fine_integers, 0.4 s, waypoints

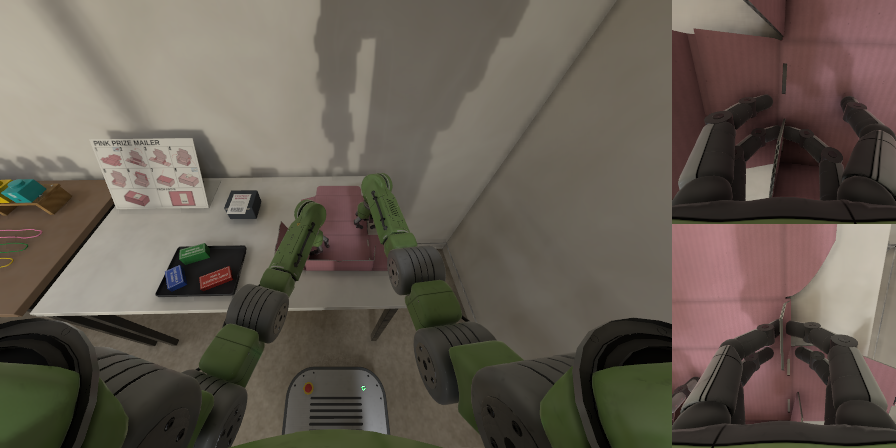R 673 -126 54, 21 0 -98, 0 -100 0, 0, tips 19 -5 146, 18 8 141, -18 21 146, -18 -21 147. L 568 104 19, 13 11 -99, 2 -99 -11, 75, tips 20 71 145, 18 -21 147, -18 -8 141, -18 5 139. Base. Head 0 52. Camera 103 0 774, 62 0 -79, 0 -100 0
67333,-12560,5396,-31221,-14,-3284,0,1907,-480,14577,1842,836,14141,-1842,2098,14645,-1842,-2116,14660,56795,10381,1922,-30244,-127,-1959,7520,1955,7068,14549,1842,-2051,14735,-1842,-848,14051,-1842,541,13923,0,0,0,-2,9082

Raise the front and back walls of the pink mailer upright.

66976,-12676,5662,-31231,-5,-3278,0,1937,653,14038,1842,-418,13509,-1842,2086,14650,-1842,-2089,14665,56193,10849,-602,-29642,-214,-1449,6024,2044,6252,14838,1842,-2172,14787,-1842,327,13535,-1842,-168,13680,11,7,0,1,9081
